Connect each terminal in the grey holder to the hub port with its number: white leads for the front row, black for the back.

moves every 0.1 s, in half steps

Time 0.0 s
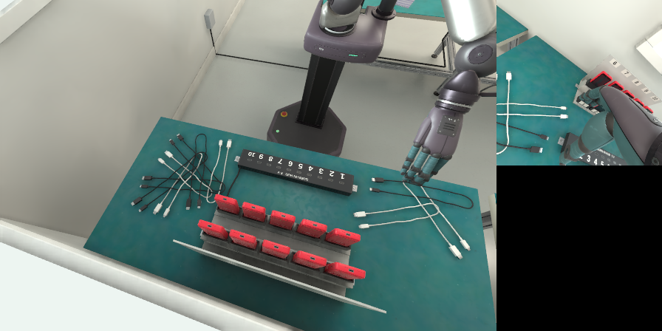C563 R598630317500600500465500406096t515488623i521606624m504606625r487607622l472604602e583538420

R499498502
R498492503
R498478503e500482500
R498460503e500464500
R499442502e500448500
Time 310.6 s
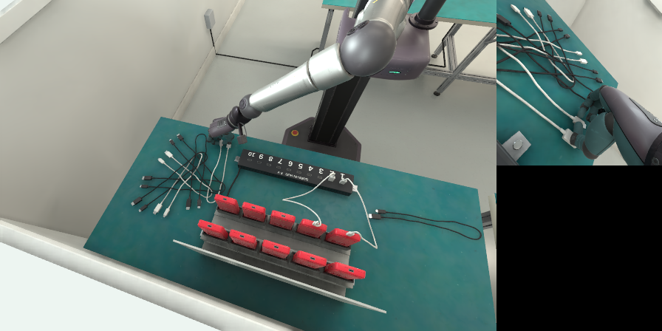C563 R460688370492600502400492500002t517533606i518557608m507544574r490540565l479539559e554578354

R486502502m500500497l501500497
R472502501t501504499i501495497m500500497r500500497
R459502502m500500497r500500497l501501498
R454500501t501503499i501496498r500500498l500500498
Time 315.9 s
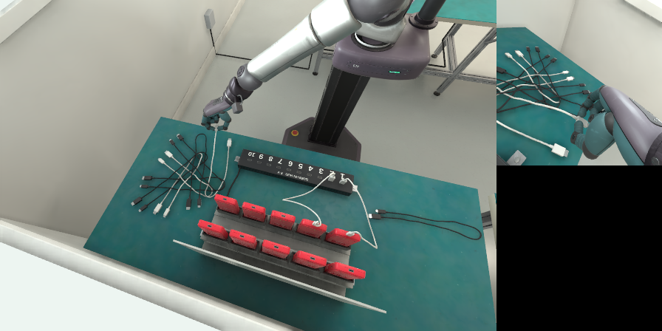C563 R461664370491597476401493509001t517535605i518557609m507545563r490543556l478542551e553555364

R570426449447512501500e556442509
R571432441447512501500e560452502
R573438435446514502500e566462499
R573444427448514504500e569472491
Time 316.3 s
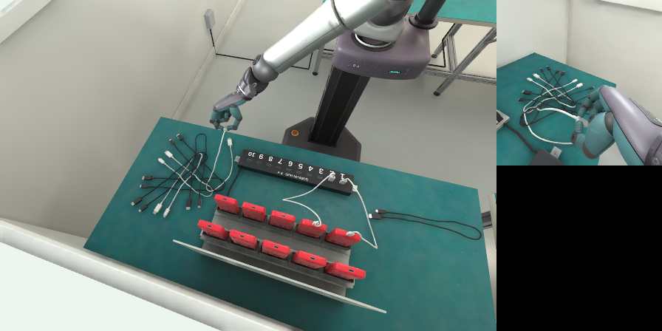C563 R471653361488587451402496517001t517535605i518557609m507545563r490543556l478542551e562547365

R575448421446514505500
R576452417447514508500
R577456415447514508500
R575462411448514509500e588512468
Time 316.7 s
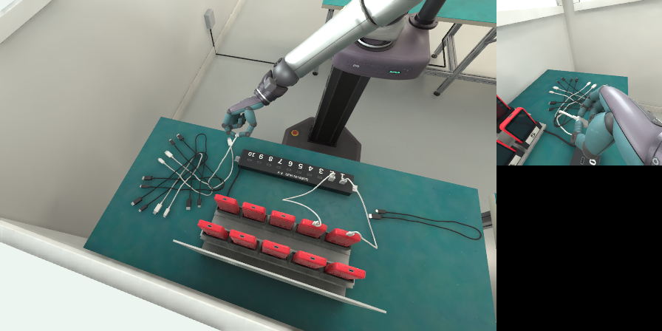C563 R482645347481570431403498525001t517535605i518557609m507545563r490543556l478542551e574545362

R575464409448514509500e592522463
R574470406449516512500
R574474403449516512500
R571480401448516514500
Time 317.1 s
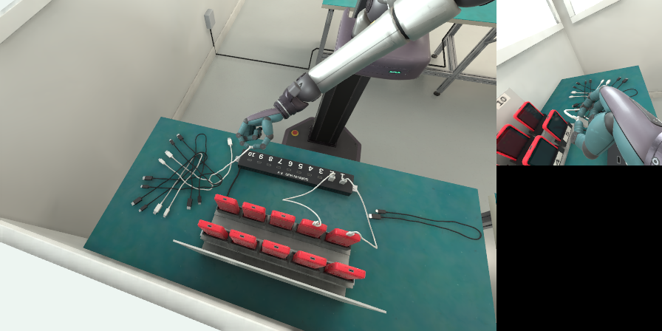C563 R493640332471548417406501533001t517535605i518557609m507545563r490543556l478542551e588548357

R569484399449516515500
R566490400449518515500e598572465
R565494399451518516500e595576468
R563502395458516514500e585578473
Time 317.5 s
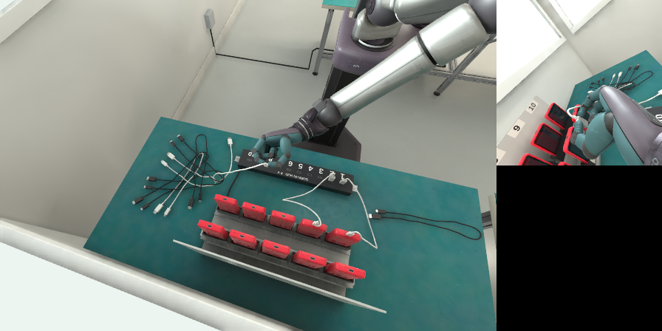C563 R503637316461523411409503540001t517535605i518557609m507545563r490543556l478542551e602558351

R560510388465512511500
R553524380477508508500
R544538379i503488493
R530546395
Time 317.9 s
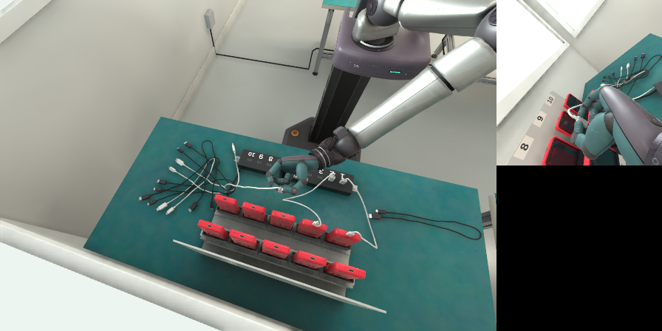C563 R511639298456507411411504545001t517535605i518557609m507545563r490543556l478542551e611568348

R515548422
R504536454
hold
hold
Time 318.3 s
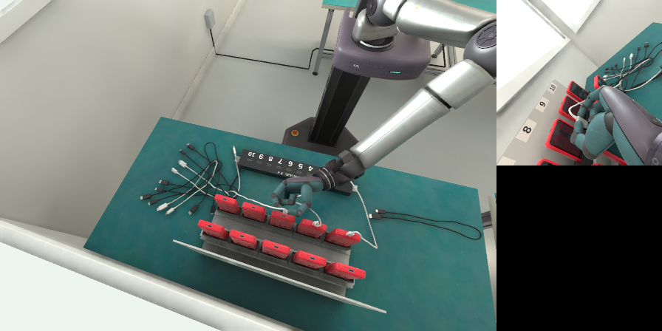C563 R513645288455507411411505545001t518535605i518556609m507545563r490543556l478542551e610575346

hold
hold
R499498502
hold
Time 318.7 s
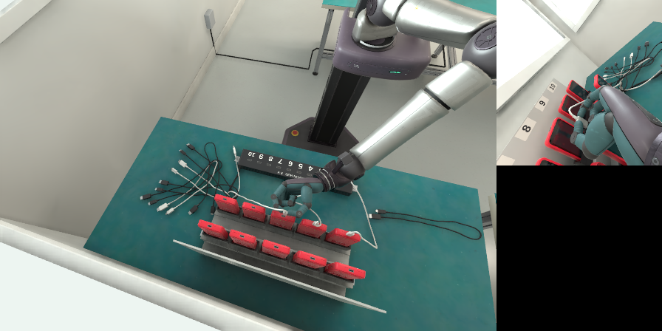C563 R513645287455507411411505545001t518535605i518556609m507545563r490543556l478542551e610575346

hold
hold
hold
R498508503495504506500
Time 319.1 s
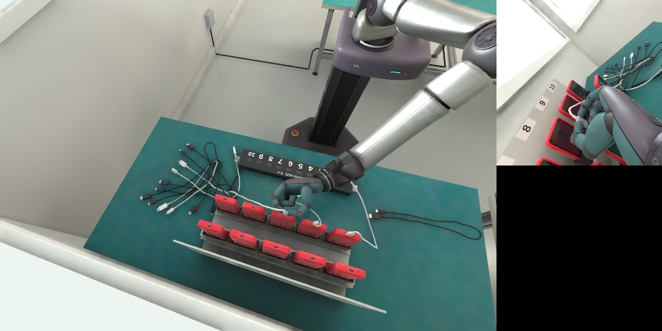C563 R513645287455507411411505545001t518535605i518556609m507545563r490543556l478542551e610575346

R496514502492508511500
R496516502492508514500
hold
R498504503496502505500
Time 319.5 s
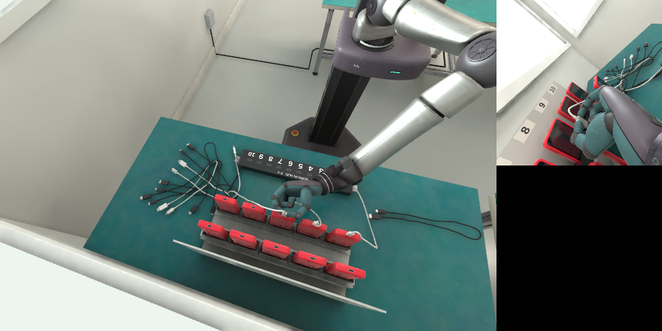C563 R512647287452501412412501548001t518535605i518556609m507545563r490543556l478542551e609580344

hold
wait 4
R498498503
hold
hold
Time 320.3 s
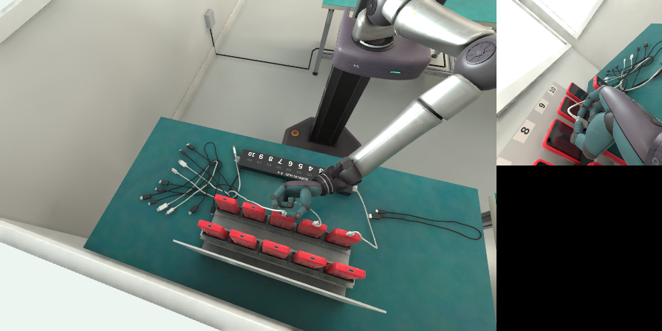C563 R512647287452500412412501548001t518535605i518556609m507545563r490543556l478542551e609581344

R496500502t501513494i504484489
R496504502499500502500t501516492i504482486
Rt502517492i505481486
R498506503
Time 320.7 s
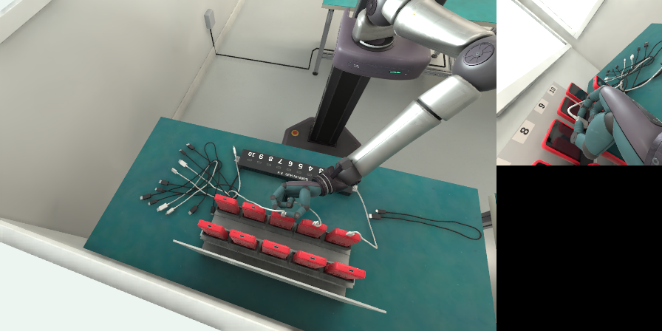C563 R512648287452500412412501548000t517535605i518556608m507545563r490543556l478542551e609582344

hold
R500506503
R500506503
hold
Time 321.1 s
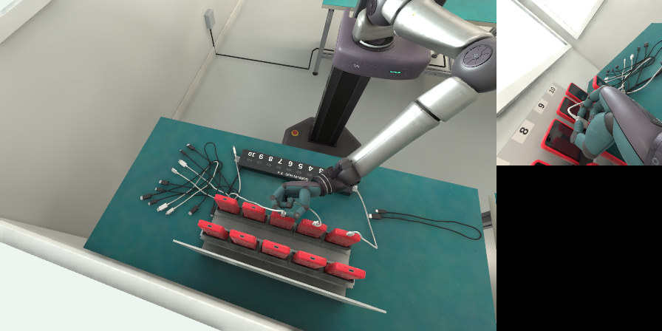C563 R512648288452499412412500548000t518535605i518556609m507545563r490543556l478542551e609583344

R499506502
Re507508500
hold
hold
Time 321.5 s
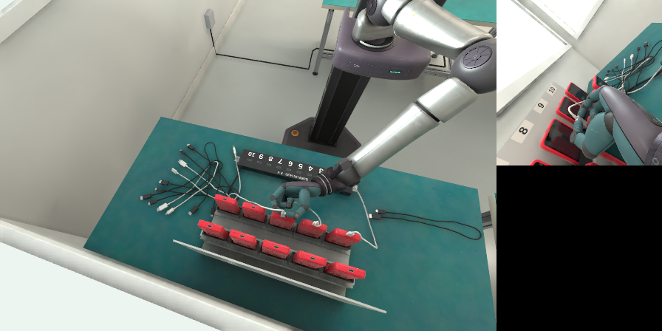C563 R512648288452499412412500548000t519535605i518556608m507545563r490543556l478542551e609583344

hold
hold
R500500503
R500496503
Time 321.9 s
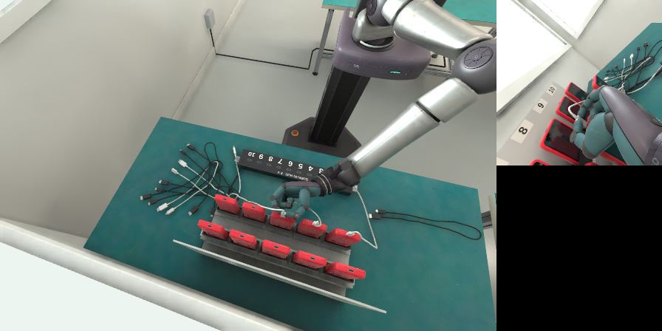C563 R512649288452500412412501548000t519535605i518556608m507545563r490543556l478542551e610583344

R500494503
R499492502
R499492502
hold
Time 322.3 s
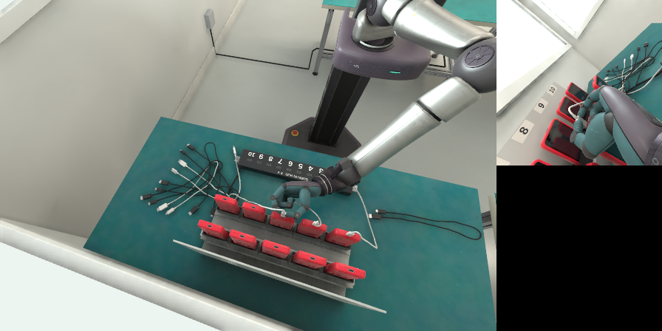C563 R512648288452500412412501548000t518535605i518556609m507545563r490543556l478542551e610583344

hold
hold
hold
hold
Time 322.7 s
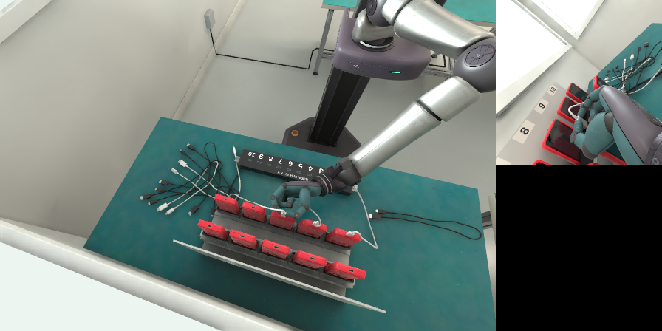C563 R512648287452500412412501548000t518535605i518556609m507545563r490543556l478542551e610583344

hold
hold
hold
Rt500516492i505480485
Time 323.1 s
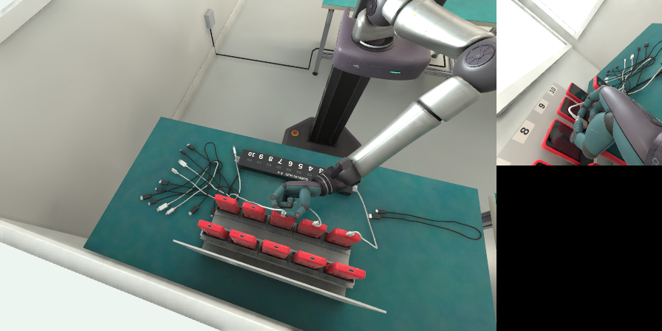C563 R512648288452500412412501548000t518535605i518556609m507545563r490543556l478542551e610583344

hold
R499498504503500502500
R501498506506498505500
R501500506
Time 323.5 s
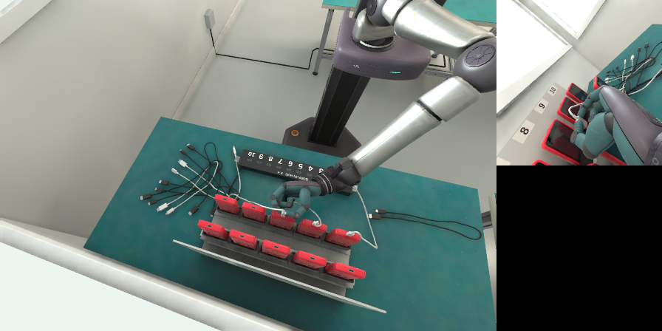C563 R512648288452500412412499548000t517535605i518556609m507545563r490543556l478542551e610583344

hold
R500500503500500503500
R500500503
hold
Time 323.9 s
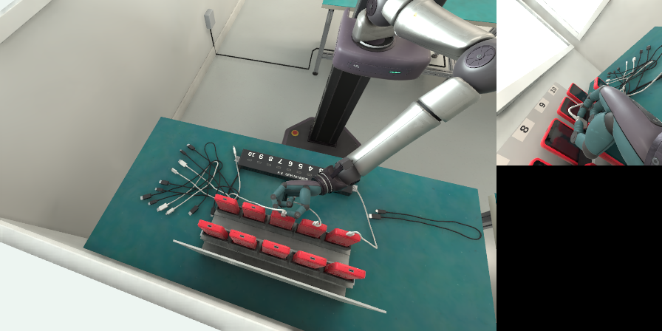C563 R512648288453501412412497547000t517535605i518556609m507545563r490543556l478542551e611583344

R500500503500500500500
hold
hold
hold
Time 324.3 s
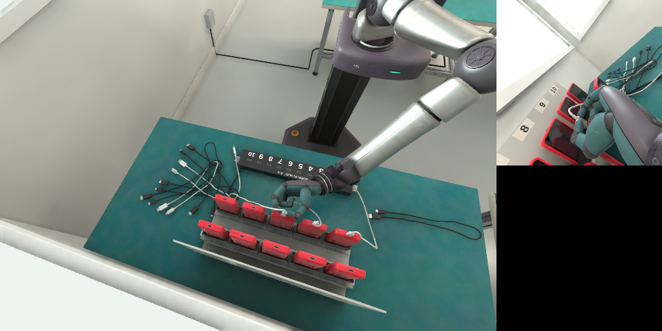C563 R512648288453501412412497547000t517535605i518556609m507545563r490543556l478542551e611583344

hold
hold
hold
hold
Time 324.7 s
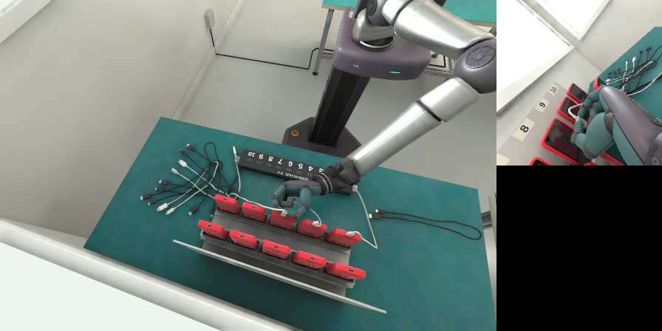C563 R512648288453501412412497547000t517535605i518556609m507545563r490543556l478542551e611583344

hold
R499500502
R499502502
hold
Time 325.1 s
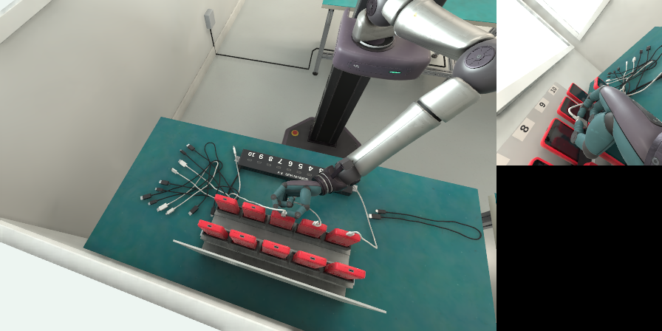C563 R512648288453501412412497547000t517535605i518556609m507545563r490543556l478542551e611583344

R499504502
hold
R499504502
R499506502
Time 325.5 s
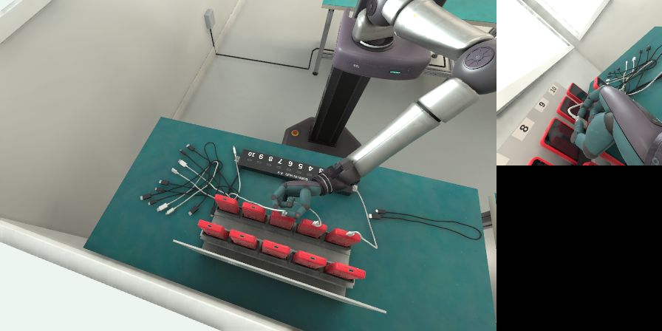C563 R512648288453501412412497547000t517535605i518556609m507545563r490543556l478542551e610584344

hold
hold
hold
hold
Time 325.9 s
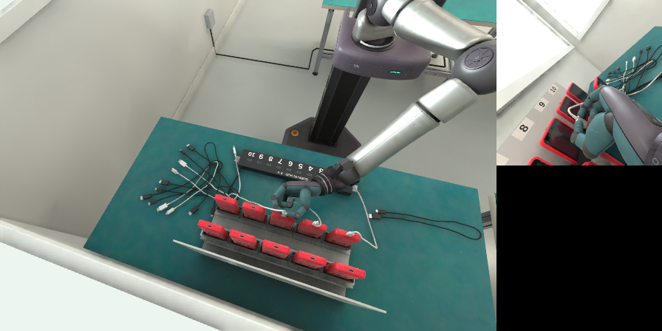C563 R512648288453501412412497547000t517535605i518556609m507545563r490543556l478542551e610584344

hold
hold
hold
hold
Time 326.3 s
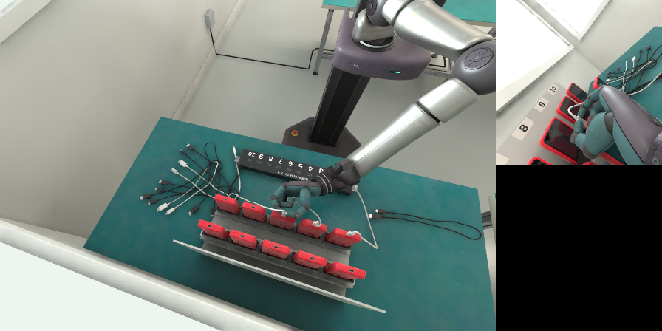C563 R512648288453501412412497547000t518535605i518556609m507545563r490543556l478542551e610584344

hold
hold
hold
hold
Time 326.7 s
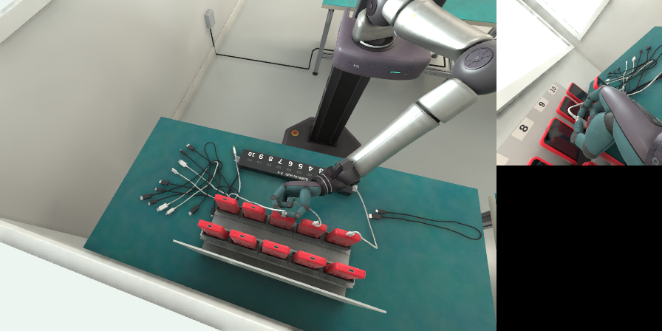C563 R512648288453501412412497547000t518535605i518556609m507545563r490543556l478542551e610584344

hold
R502504504502504507500
R503504502502506511500
R503506502499498512500
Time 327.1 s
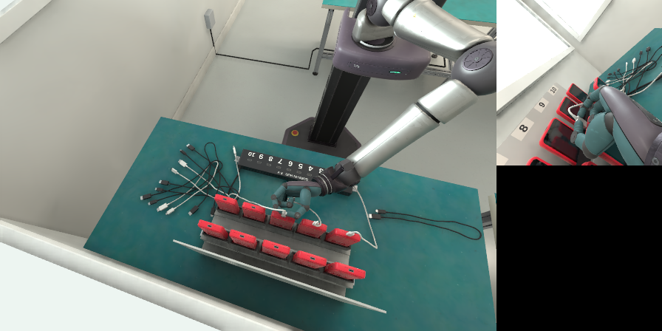C563 R512648288452500413413494548000t518535605i518556609m507545563r490543556l478542551e610585344

R500506503494488505500t501516493i505480484
R499506504490488497500
R498506506489496492500
R499506504491510488500
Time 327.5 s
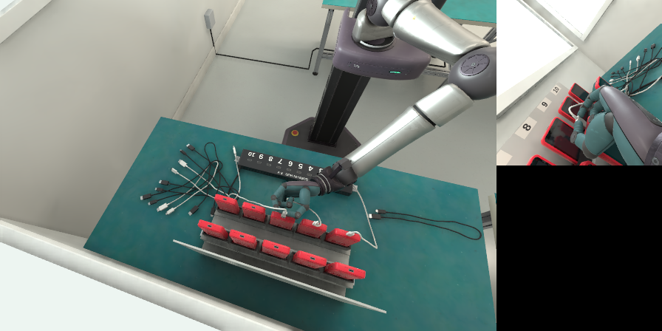C563 R512649288455496411411495545000t518535606i518556609m507545563r490543556l478542551e611587343

R498504503496520485500
R500504500502524484500
R498504499508522486500
R498504499513510489500
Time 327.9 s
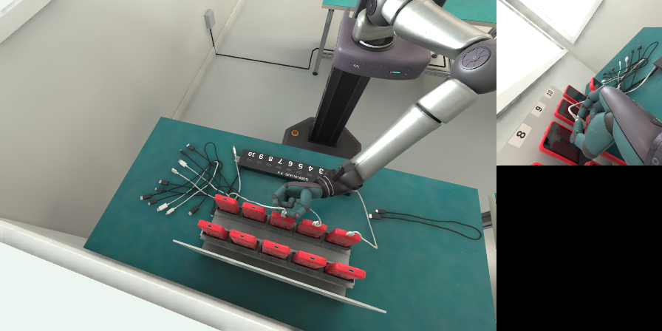C563 R512649288446499416416502554000t518535606i518556609m507545563r490543556l478542551e609583344

R498504499515498493500
R498504499514484501500
R500504500512474507500e516520499
R502506501509474512500
